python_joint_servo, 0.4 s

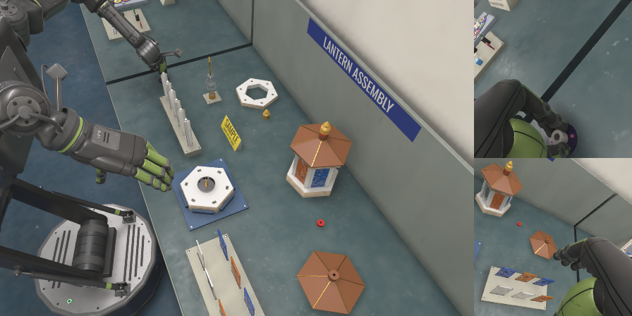R joints 1 126 23 122 107 -60 46, 399 -284 1201, 0 0 -100, 100 0 0, 96, tips 15 -12 123, 21 106 124, 4 106 125, -13 107 122, -28 104 102. L joints 70 72 -111 101 43 -78 138, 363 500 778, 0 0 -100, -2 -100 0, 11, tips 15 -29 125, 25 -55 127, 7 -56 126, -10 -40 66, -22 -39 59. Torso joints 444. Base. Camera 547 -664 1731, 6 60 -80, 100 -10 0
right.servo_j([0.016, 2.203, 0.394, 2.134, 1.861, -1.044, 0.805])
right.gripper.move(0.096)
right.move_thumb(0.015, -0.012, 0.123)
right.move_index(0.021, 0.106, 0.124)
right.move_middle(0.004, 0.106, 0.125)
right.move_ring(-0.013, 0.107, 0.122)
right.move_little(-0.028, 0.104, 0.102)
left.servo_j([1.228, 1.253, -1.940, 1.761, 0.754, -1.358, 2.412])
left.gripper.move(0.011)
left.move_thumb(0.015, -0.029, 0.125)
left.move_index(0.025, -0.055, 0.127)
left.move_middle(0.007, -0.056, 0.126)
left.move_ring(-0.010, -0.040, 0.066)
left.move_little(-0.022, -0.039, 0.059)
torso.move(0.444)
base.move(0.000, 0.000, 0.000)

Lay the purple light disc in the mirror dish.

left.servo_j([1.235, 1.263, -1.935, 1.773, 0.757, -1.367, 2.404])
left.gripper.move(0.000)
left.move_thumb(0.017, -0.050, 0.119)
left.move_index(0.022, -0.047, 0.122)
left.move_middle(0.006, -0.050, 0.122)
left.move_ring(-0.010, -0.040, 0.063)
left.move_little(-0.021, -0.039, 0.056)
